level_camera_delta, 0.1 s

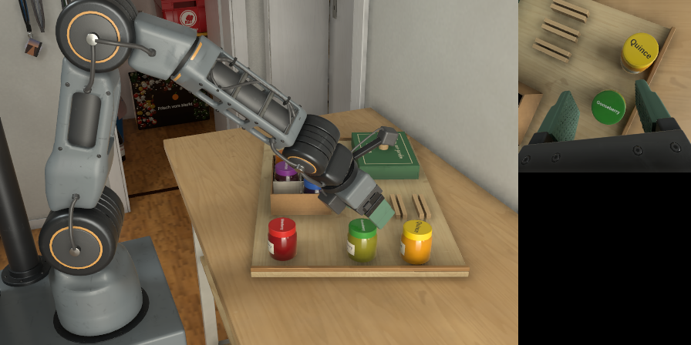R 164 503 828, 54 78 32, 51 0 -86, 70. Camera 613, -2 46 89, 100 4 0

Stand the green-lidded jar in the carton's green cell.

R500516500
